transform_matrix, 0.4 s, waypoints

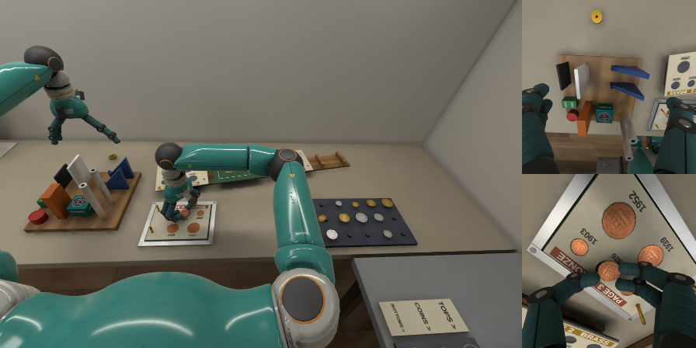R 455 55 19, 0 1 -100, -74 67 1, 20, tips 0 -20 129, 12 20 131, -12 15 130. L 608 351 189, 0 0 -100, 0 -100 0, 126, tips 0 88 137, 12 -87 138, -12 -87 138. Base. Camera -30 -130 651, 72 -8 -68, -6 -100 6
right matrix: -0.672 -0.740 -0.004 0.455 -0.740 0.672 0.009 0.055 -0.004 0.009 -1.000 0.019; gripper: 0.020; thumb: 0.000 -0.020 0.129; index: 0.012 0.020 0.131; middle: -0.012 0.015 0.130
left matrix: 1.000 0.001 -0.004 0.608 0.001 -1.000 0.001 0.351 -0.004 -0.001 -1.000 0.189; gripper: 0.126; thumb: 0.000 0.088 0.137; index: 0.012 -0.087 0.138; middle: -0.012 -0.087 0.138
base: 0.000 0.000 0.000

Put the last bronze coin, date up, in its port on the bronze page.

right matrix: -0.672 -0.740 -0.017 0.461 -0.740 0.672 0.009 0.054 0.005 0.018 -1.000 0.014; gripper: 0.006; thumb: 0.000 -0.018 0.128; index: 0.012 0.016 0.129; middle: -0.012 0.014 0.129
left index: 0.012 -0.088 0.138; middle: -0.012 -0.087 0.139
